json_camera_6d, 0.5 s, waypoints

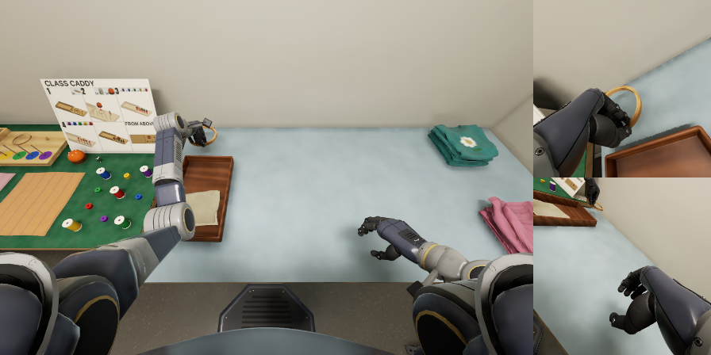R 279 176 533, -16 46 88, -35 -86 38, 41, tips 15 19 124, 21 74 125, 4 75 125, -12 75 122, -28 77 109. L -268 -149 826, 10 52 85, 11 84 -52, 1, tips 16 -36 124, 22 -53 126, 4 -51 124, -12 -54 122, -28 -49 109. Base. Head 0 55. Camera 691, 0 -57 -82
{"right": {"position": [0.279, 0.176, 0.533], "rotation": [-0.925, 0.243, -0.292, -0.346, -0.856, 0.385], "gripper": 0.041, "thumb": [0.015, 0.019, 0.124], "index": [0.021, 0.074, 0.125], "middle": [0.004, 0.075, 0.125], "ring": [-0.012, 0.075, 0.122], "little": [-0.028, 0.077, 0.109]}, "left": {"position": [-0.268, -0.149, 0.826], "rotation": [0.989, -0.142, -0.031, 0.105, 0.845, -0.524], "gripper": 0.001, "thumb": [0.016, -0.036, 0.124], "index": [0.022, -0.053, 0.126], "middle": [0.004, -0.051, 0.124], "ring": [-0.012, -0.054, 0.122], "little": [-0.028, -0.049, 0.109]}, "base": [0.000, 0.000, 0.000], "head": [0.001, 0.960]}

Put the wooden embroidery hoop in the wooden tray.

{"right": {"position": [0.279, 0.176, 0.533], "rotation": [-0.924, 0.244, -0.293, -0.348, -0.855, 0.385], "gripper": 0.041, "thumb": [0.015, 0.018, 0.124], "index": [0.020, 0.075, 0.125], "middle": [0.004, 0.075, 0.125], "ring": [-0.013, 0.074, 0.121], "little": [-0.028, 0.076, 0.109]}, "left": {"position": [-0.239, -0.016, 0.749], "rotation": [0.906, -0.396, 0.152, 0.419, 0.777, -0.470], "gripper": 0.000, "thumb": [0.018, -0.067, 0.109], "index": [0.019, -0.031, 0.116], "middle": [0.004, -0.047, 0.122], "ring": [-0.012, -0.050, 0.120], "little": [-0.027, -0.049, 0.109]}, "base": [0.000, 0.000, 0.000], "head": [0.000, 0.960]}
